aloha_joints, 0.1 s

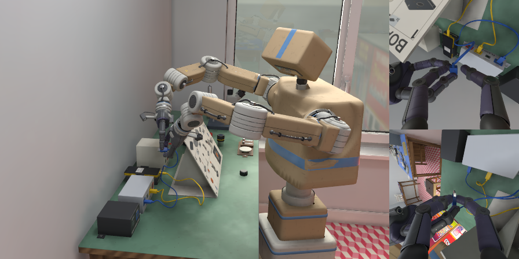R joints 112 19 -111 70 -33 39 -98, 530 -26 212, 8 71 -70, -7 -70 -71, 1, tips 0 -8 145, 0 9 146. L joints 109 18 -97 87 -46 7 79, 516 -14 210, 32 -61 -73, 7 78 -62, 25, tips 0 21 146, 0 -21 147. Torso joints 401. Base. Camera 604 1427 785, -12 -94 -33, -99 13 1
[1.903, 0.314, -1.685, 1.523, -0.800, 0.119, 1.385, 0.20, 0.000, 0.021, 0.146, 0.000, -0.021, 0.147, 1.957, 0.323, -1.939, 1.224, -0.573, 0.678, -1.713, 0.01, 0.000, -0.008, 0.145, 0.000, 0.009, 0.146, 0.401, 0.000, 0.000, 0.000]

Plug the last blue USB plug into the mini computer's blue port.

[1.904, 0.314, -1.685, 1.523, -0.800, 0.119, 1.385, 0.13, 0.000, 0.015, 0.146, 0.000, -0.016, 0.147, 1.957, 0.323, -1.939, 1.225, -0.573, 0.678, -1.712, 0.00, 0.000, 0.024, 0.122, 0.000, -0.036, 0.108, 0.401, 0.000, 0.000, 0.000]
